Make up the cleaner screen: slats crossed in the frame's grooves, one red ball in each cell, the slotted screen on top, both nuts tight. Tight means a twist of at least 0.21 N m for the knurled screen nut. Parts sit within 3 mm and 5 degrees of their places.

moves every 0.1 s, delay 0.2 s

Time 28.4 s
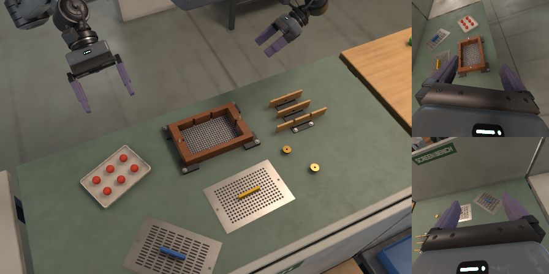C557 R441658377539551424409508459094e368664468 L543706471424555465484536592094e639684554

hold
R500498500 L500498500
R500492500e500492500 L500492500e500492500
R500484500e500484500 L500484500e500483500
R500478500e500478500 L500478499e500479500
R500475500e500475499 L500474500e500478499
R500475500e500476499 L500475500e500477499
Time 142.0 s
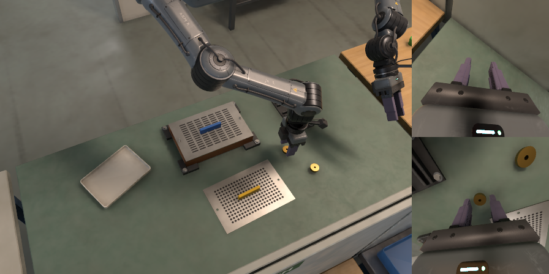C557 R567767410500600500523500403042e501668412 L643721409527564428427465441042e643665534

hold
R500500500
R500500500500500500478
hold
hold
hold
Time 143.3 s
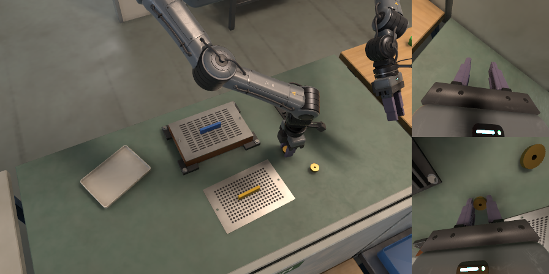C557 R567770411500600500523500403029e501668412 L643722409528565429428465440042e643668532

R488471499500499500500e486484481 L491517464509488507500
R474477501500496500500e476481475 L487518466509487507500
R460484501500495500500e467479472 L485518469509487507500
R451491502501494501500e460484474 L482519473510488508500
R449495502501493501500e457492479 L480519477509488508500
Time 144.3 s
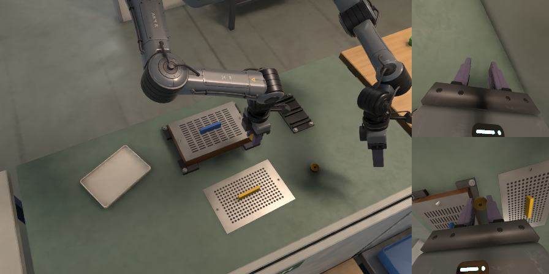C557 R530752412501600500539500408029e464654391 L625741381529590468470477408042e614688478

R449497502500493500500 L465519503509489510500
R449496502501493500500 L463519508508489510500
R449496502501494500500 L460519512508489511500e469509490
R448496502500494501500 L458519517507490511500e463518498
R449497502500493501500 L458518520507491511500e459523505
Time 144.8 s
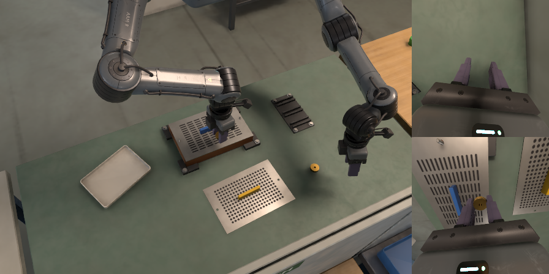C557 R502750414501600500551500414029e435650392 L607751382515598488494489401042e597690468

R452499502500494500500 L467515519506493508500e464519508
R457502501500495500500e453497521 L477510514504495506500e474513508
R470508501500496500500 L489505507
R484513501500498500500
R495509500
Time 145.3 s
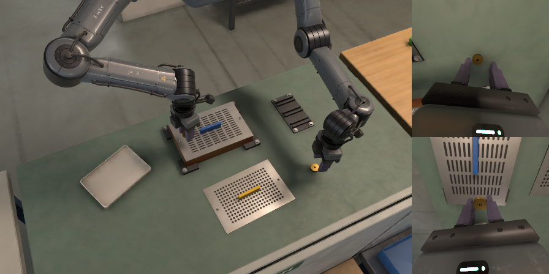C557 R476750415500600500560500420029e410648401 L588759392500600500509500400042e581699471

R499503499 L501499499500499500500
hold
hold
hold
hold
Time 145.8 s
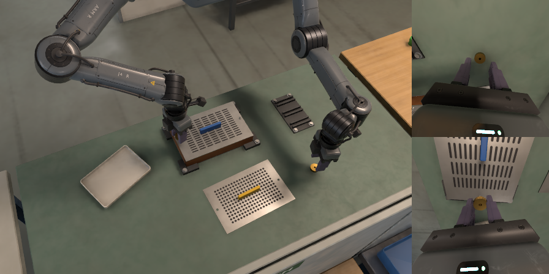C557 R473753415500600500561500421029e409648402 L588759392500600500510500400042e581699471

hold
R500501500
R500503500
R500505500
R500506500
R500505500
R500505500
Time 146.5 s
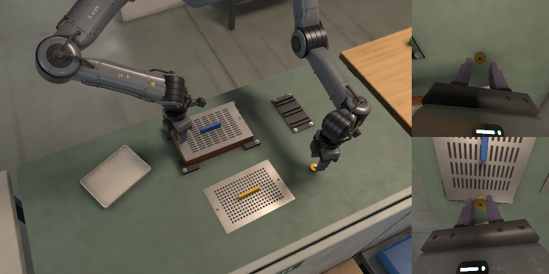C557 R473755416500600500561500421029e410650402 L588759392500600500510500400042e581699471

R500505500
R500505500
R500504500
R500500500
hold
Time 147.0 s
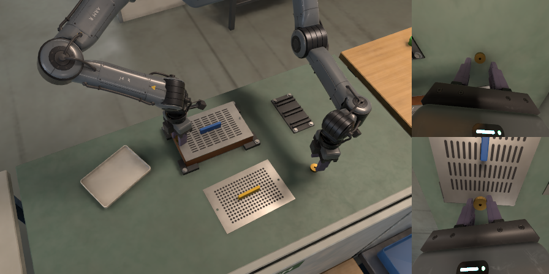C557 R473758415500600500561500421029e410651402 L588759392500600500510500400042e581699471

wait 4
L500501500
L500508500
L500515501
L500518501
L500518500
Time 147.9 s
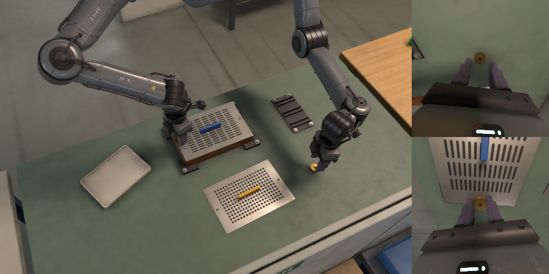C557 R473758415500600500561500421029e410651402 L588762392500600500510500400042e583699472

L500516500
L500514500
L500508500
hold
hold
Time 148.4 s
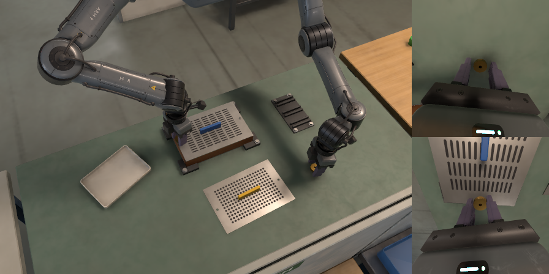C557 R473758415500600500561500421029e410651402 L588770392500600500510500400042e587698473

L500500500500500500478
hold
hold
hold
hold
hold
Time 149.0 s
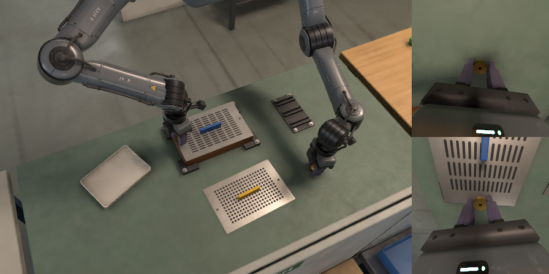C557 R473758415500600500561500421029e410651402 L589770392500600500510500400029e587698473

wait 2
Le503498499
Le509493495
Le514489492
L500500500500500500500e515487491
Le514486491
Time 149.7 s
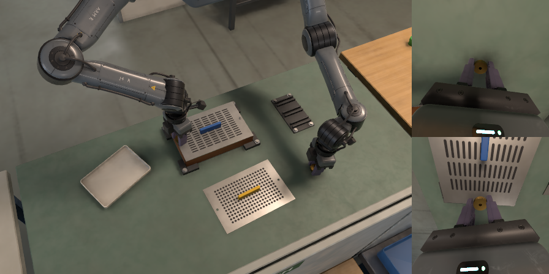C557 R473758415500600500561500421029e410651402 L588770392500600500509500400029e590695471

Le513486491
Le513486491
Le512486491
Le511485492
Le510485492
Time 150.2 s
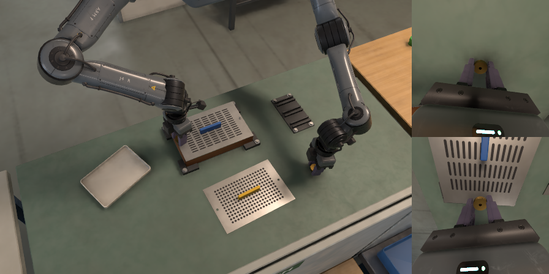C557 R473758415500600500561500421029e410651402 L588770392500600500510500400029e597688466

Le509486492
Le508486493
Le507486493
Le507485493
Le507485493
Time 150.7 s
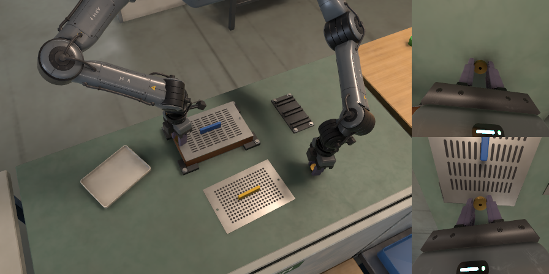C557 R473758415500600500561500421029e410651402 L588770392500600500510500400029e602680461

Le505485492
L499500500e504485492
Le504485493
Le503485493
Le502484492
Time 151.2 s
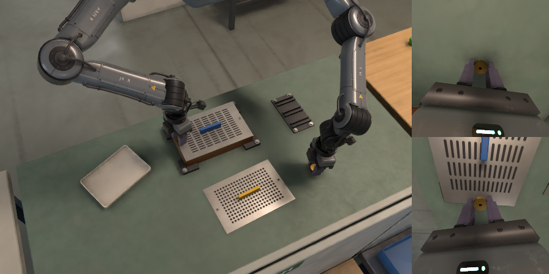C557 R473758415500600500561500421029e410651402 L588770392500600500510500400029e605672457

Le502483492
Le501483492
L500493500
L500482500e509485499
L498474502500499500500e514483502
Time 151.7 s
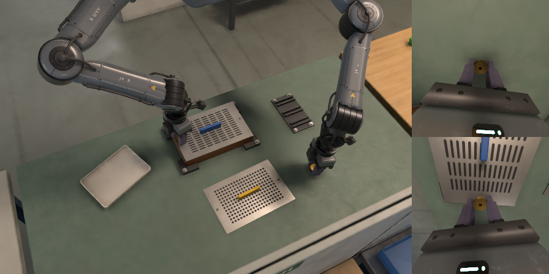C557 R473758415500600500561500421029e410651402 L588769392500600500510500400029e606663453

L494470504500497500500e515483503
L484474511500493500500e514486504
L472482520500488500500e512494506
L463490528501485500500
L459495531501483501500
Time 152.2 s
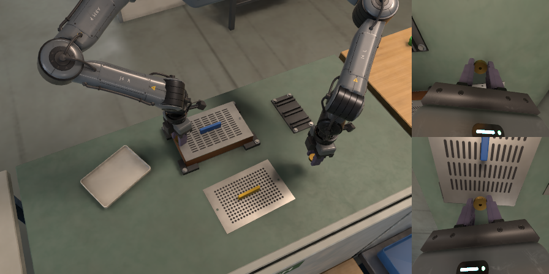C557 R473758415500600500561500421029e410651402 L581756397501600499521499402029e614656455

L458497530500482501500e499505501
L458499530500482500500e495499496
L458499530500482500500e490496491
L458499531501482500500e487495489
L458498531501482500500e483496487
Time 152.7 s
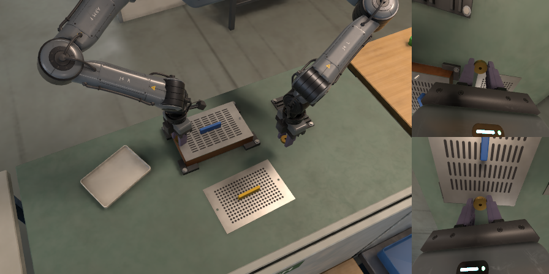C557 R473758415500600500561500421029e410651402 L558754415500600499552499414029e613657455

L458498530500482501500e480495486
L458499530500482501500e478494485
L458498531501482500500e473498485
L463498528501484500500e473501487
L471499521500487500500e477498489
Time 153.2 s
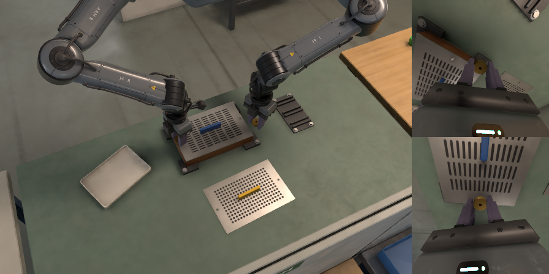C557 R473758415500600500561500421029e410651402 L535753432500600500578500437029e601655447

L483499513500492500500e484496492
L493499505e494497497
L499500501
hold
hold
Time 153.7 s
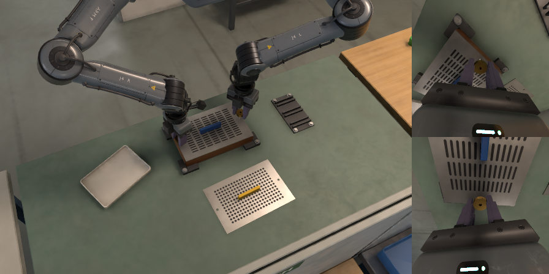C557 R473758415500600500561500421029e410651402 L527753439500600500585500447029e593654444

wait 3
L500501500
L500503500
L500505500
L500506500
L500505500
L500505500
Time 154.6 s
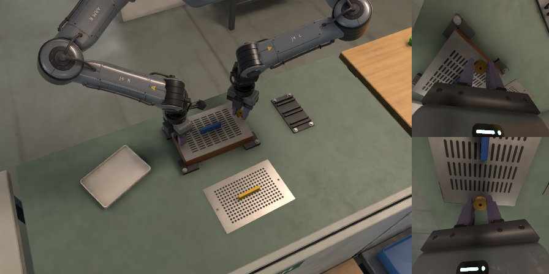C557 R473758415500600500561500421029e410651402 L527755439500600500585500447029e593656444

L500505500
L500505500
L500504500
hold
L500500500
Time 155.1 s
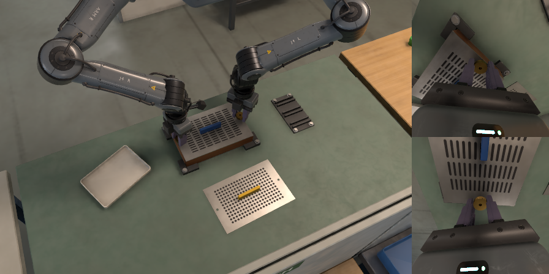C557 R473758415500600500561500421029e410651402 L527758439500600500585500447029e593657445

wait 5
R500500500500522500500 L501500500500522500500
R500500500500544500500 L501500500500544500500
R500500500500552500500 L501500500500551500500e493484493
R500500500500552500500 L501500500500552500500
R500500500500552500500 L501500500500553500500e490480492
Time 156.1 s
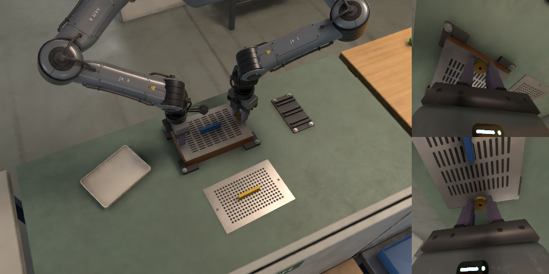C557 R473758416500600500522500402029e409652403 L527758439500600500555500417029e591653443

R500500500500552500500 L501500500500553500500
R500500500500552500500e500502501 L500500500500552500500
R500500500501552500500 L500500500500552499500
R500500501501552500500 L500500500500552500500e494491497
R500500501500552500500 L500500499500552500500e498497499
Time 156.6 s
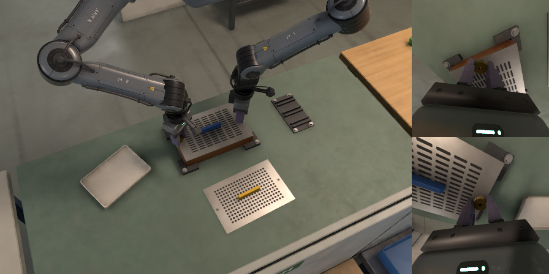C557 R473758416500600500430500429029e408654404 L527758439500600500459500409029e586643439

R500500501500552500500 L500500499500552500500e499500500
R500500501501552500500 L500500499499552500500e500500500
R500500501501552500500 L500500499499552500500e499500500
R500500501501552500500 L500500500500553500500e500500500
R500500500501552501500 L500500500500553500500e500500500
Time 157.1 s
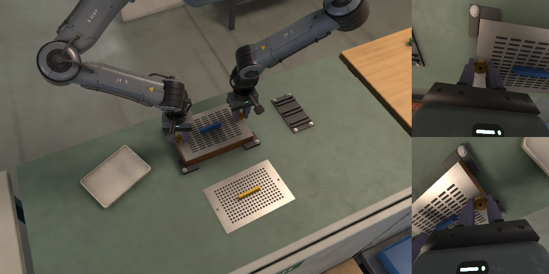C557 R473758416500600501402500521029e407656406 L527758439500600500401500485029e585642439

R500500500501552501500 L500500500500552500500e501500500
R500500500500552501500 L500500500500552500500e500501500
R500500500501552501500 L500500500500552500500e498497499
R500500500501552500500 L500500500500552500500e500500500
R500500500500552500500 L500500500500552500500e500500500
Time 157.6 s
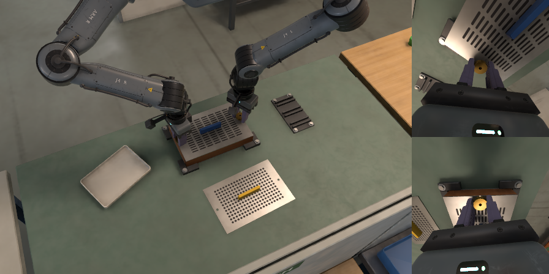C557 R473758416500600501465499594029e406658407 L527758439500600500435500576029e585642439

R500500500501552501500 L500500500500553500500e500500500
R500500500501552500500 L500500500500553500500e500500500
R500500500500552500500 L500500500500552500500e501499500
R500500500500552500500 L500500500500552500500e500500500
R500500500501552500500 L500500500500552500500e498496499
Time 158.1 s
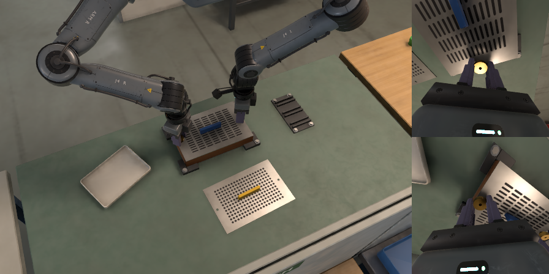C557 R473758416501600501560499580029e405660409 L527758439500600500529500596029e585642439

R500500500500549500510 L500500500500549500510
R500500500500530500508 L500500500500530500508
R500500500500510500500 L500500500500510500500
hold
hold
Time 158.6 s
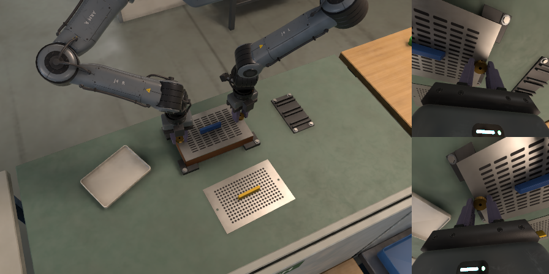C557 R473758415501600500599499516037e404661410 L527758439500600500587500549029e582639438

hold
hold
hold
hold
hold
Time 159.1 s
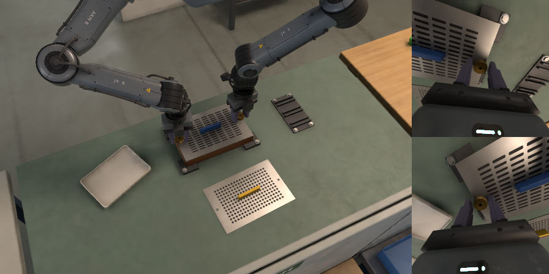C557 R473758415501600500599499516037e404661410 L527758439500600500587500548037e582639438

R500500500500477500500 L500500500500481500500
R500500500500455500500 L500500500500463500500
R501500500500448500500 L501500500500457500500
R500500500500446500500e502495496 L500500500500456500500
R500500500500446500500 L500500500500456500500
R500500500500446500500 L499500500500457500500
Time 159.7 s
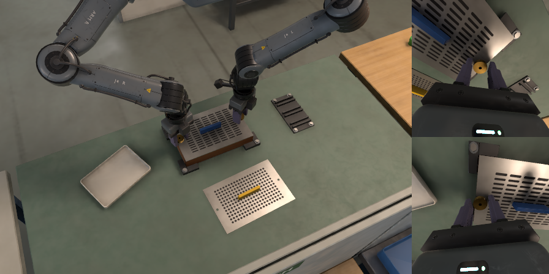C557 R473758416501600501561499579037e405660409 L527758439500600500543500590037e587645440

R500500501500447500500 L500501500500457500500
R499500500500447500500 L500501500500456500500
R499500500500446499500e503495497 L500500500500456500500
R500500500500446499500 L500500500500457500500
R500500500500447500500 L500500500500457500500
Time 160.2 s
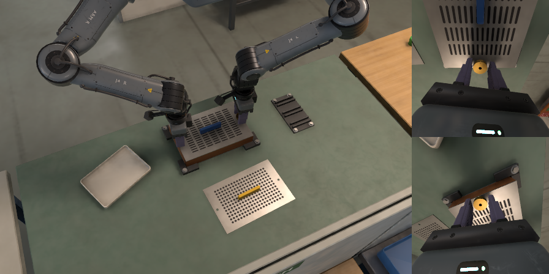C557 R473758416501600501463499593037e406658407 L527758439500600500461500592037e592654443

R500500501500447500500 L500500500500456500500
R500500500500446500500e503496496 L500500500500456500500
R500500500500446499500 L500500500500456499500e502508504
R500500500500447499500 L500500500500457499500e498499499
R499500500499447500500 L500500500500457500500
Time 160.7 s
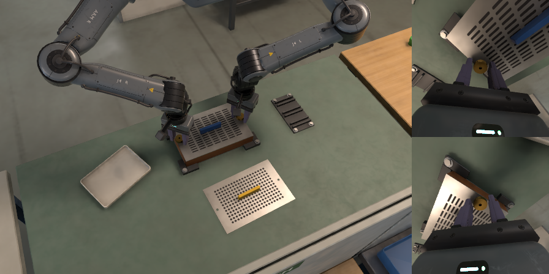C557 R473758416500600501401500516037e407656406 L527758439500600500405500532037e594661447

R500500500499447500500 L500500500500456500500e500499499
R501500500500447500500 L500500500500456500500e499497498
R500500499500446500500 L500500499500457500500e499500500
R500500500500446499500 L500500500500457500500e499499500
R500500501500447499500 L500500501500456500500
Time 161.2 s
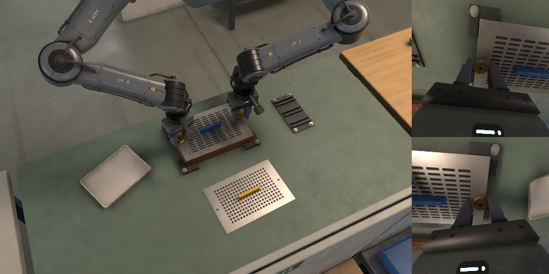C557 R473758415499600500435500424037e409654404 L527758438500600500413500451037e594660447

R499500500500447500500 L499500500500456500500e499499499
R500500500500447500500e504495496 L500500500500457500500
R501500499500446500500 L501499499500457500500e499498499
R500500500500446500500 L501500501501456500500e499498499
R500500500500447500500 L500500500500456500500e499501500
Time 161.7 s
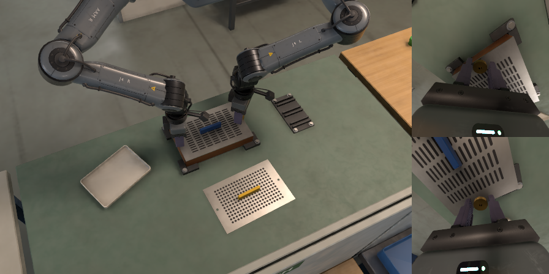C557 R473758416500600500531500405037e410652402 L527758439500600500478500403037e594661447

R500500500500447500500 L499500500500457500500e499499499
R500500500500450499500 L500500500500460500500
R500500500500469499500 L500500499500475500500
R500500500500490500500
L500500500500499500500
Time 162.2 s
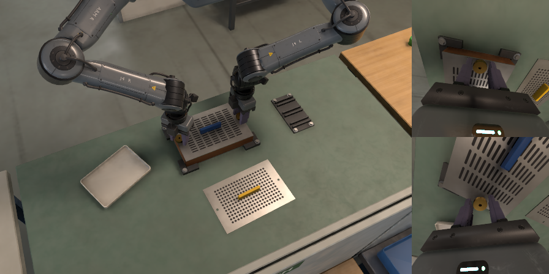C557 R473758416501600500593499464037e410650402 L527758439500600500547500412037e594662447

R500500499500500500483 L501500500500500500483
hold
hold
hold
hold
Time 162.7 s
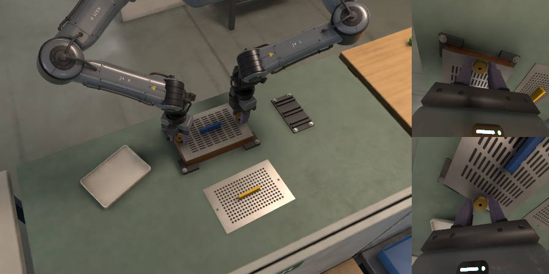C557 R473758416501600500594499465037e410650402 L527758439500600500548500412031e595662447

hold
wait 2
R500500500500524500500 L500500500500519500500e497490495
R500500500500547500500 L500500500500538500500
R500500500500553500500 L500500500500545500500
R500500500500554500500e500504502 L500500500500545500500
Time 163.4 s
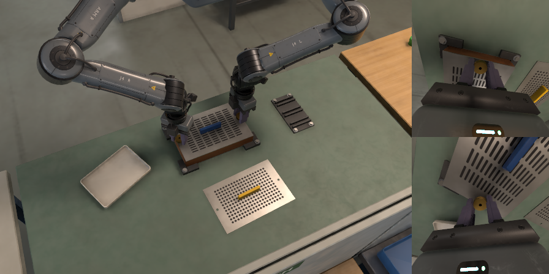C557 R473758416500600500582499443029e410651402 L527758439500600500530500404029e594658445

R500500500501554500500 L500500500500545500500
R500500500501554500500 L500500500500545500500
R500500500500554501500 L500500500500545500500e491484493
R500500500500554501500 L500500500500545500500
R500500500500554500500 L500500500500545500500
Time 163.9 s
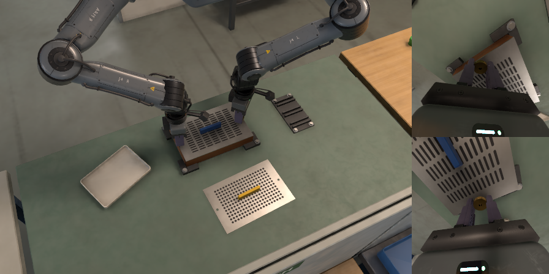C557 R473758416500600500493500400029e409653404 L527758438500600500446500416029e590651442

R500500500500555500500e499503502 L500500501500545500500
R500500500500555500500 L500500501500545500500
R500500500500554500500 L500500501500546500500
R500500500500554500500 L500500501500546500500e496494498
R500500500500554500500 L500500501500545500500
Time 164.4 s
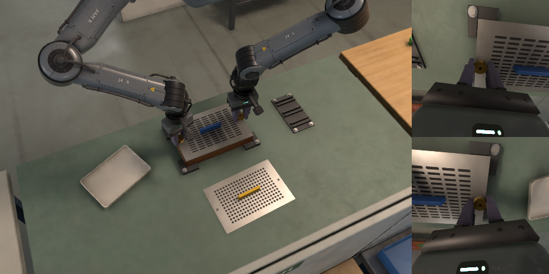C557 R473758416500600501410500456029e408655405 L527758438500600500401500487029e585643439

R500500500500554500500e499501501 L500500501500545500500e500499500
R500500500500555500500 L500500501500545500500e505505502
R500500500501555500500 L500500501500545500500e502503501
R500500500501554500500 L501500501500545500500e501499500
R500500500500554500500 L501500501500545500500e501499500
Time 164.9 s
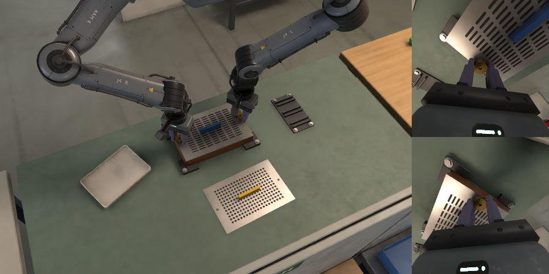C557 R473758416500600501417500556029e406657406 L527758438500600500426500567029e585643439

R500500500500554501500 L501500500500545500500e501499500
R500500500501554501500 L501500500500545500500e500500500
R500500500501554500500 L501500500500545500500e500500500
R500500500500554500500 L501500500500546500500e501499500
R500500500501555500500 L501500500500546500500e502503501
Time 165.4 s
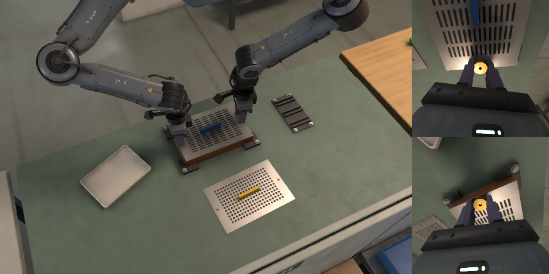C557 R473758416501600501506499600029e405659408 L527758439500600500503500600029e585642439

R500500500501555500500 L501500500500545500500
R500500500500554501500 L501500500500544500500
R500500500500554500500 L501500500500545500500
R500500500500550500510 L501500500500542500510
R500500500500531500508 L501500500500526500508
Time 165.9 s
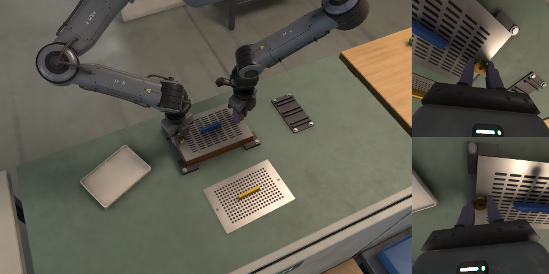C557 R473758416501600500589499545029e404661410 L527758439500600500579500562029e582638438

R500500500500511500500 L501500500500509500500
hold
hold
hold
L499500500
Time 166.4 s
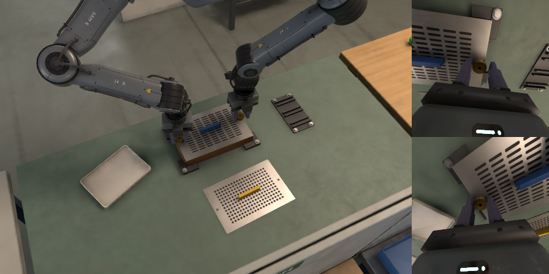C557 R473758415501600500600499508037e404662410 L527758439500600501594500534037e580636438

hold
hold
R500500500500477500500e501496497 L500500500500477500500
R500500501500454500500 L500500500500454500500
R501499500500447500500 L500500499500447499500
R500500500500447500500 L500500500500447499500
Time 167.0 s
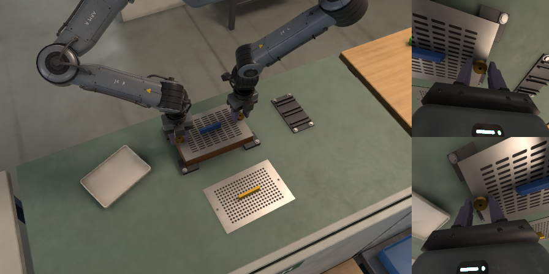C557 R473758416501600500591499542037e405661410 L527758439500600500577500564037e583640438

R500500500500446500500 L500500500500447500500
R500500500500446500500e502494496 L500500500500446500500
R500500500500447500500 L500500500500446500500
R499500500500447500500 L499500500499447500500
R500500501500446500500 L500501500499447500500
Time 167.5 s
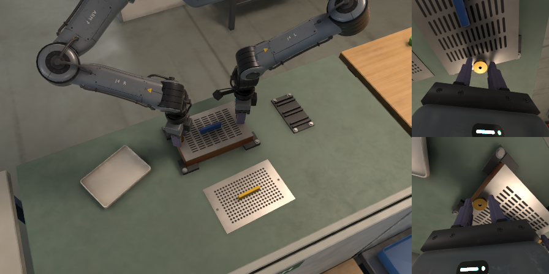C557 R473758415501600500512500599037e405659408 L527758439500600501485499599037e590650442

R501500500500446500500 L500500500500447500500
R500500500500447500500e503496496 L500500499500446500500
R499500500500447500500 L500500499500447500500
R500500500500446499500 L500500500500447500500e502509504
R500500500500447499500 L500500501501446500500e499503501
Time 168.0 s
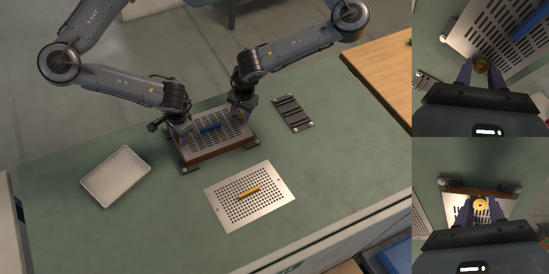C557 R473758416500600501421499561037e407657407 L527758438499600500408500539037e594660446

R500500499500447500500 L499500500500447500500e498500499
R500500500500446500500 L500500500500447500500e499501500
R500500501500446500500 L500500500500446500500e499500500
R500500500500447500500 L500500500500446500500e499500500
R500500499500447500500 L500500500500447500500e500500500
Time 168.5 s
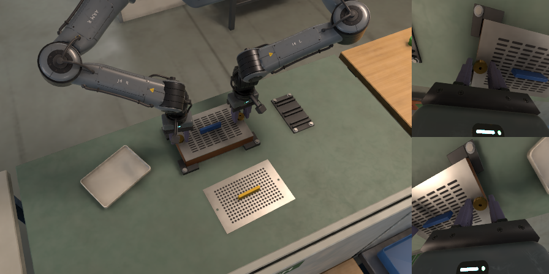C557 R473758416500600501407500463037e408655405 L527758439500600500420500441037e594661447

R500500499500446499500 L500500500501447500500e500501500
R500500501500447499500 L500500500501447500500e499499499
R500499500500447500500 L500500500500447500500e499500500
R500500500500446500500 L500500500500446500500e499497499
R500500500500447499500 L500500500500446500500e500500500
